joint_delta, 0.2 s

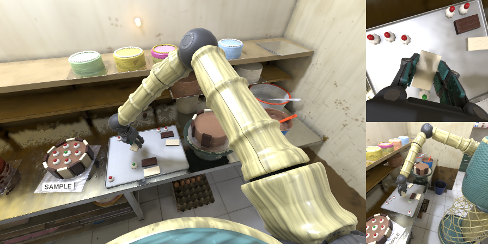R joints 108 3 40 92 93 52 -57, 780 36 916, 24 -20 -95, -63 -78 1, 46. Torso joints 787. Base. Camera 128 -27 1640, 69 -24 -69, -32 -95 0

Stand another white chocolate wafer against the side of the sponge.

R537464467534457534602494 B500500500
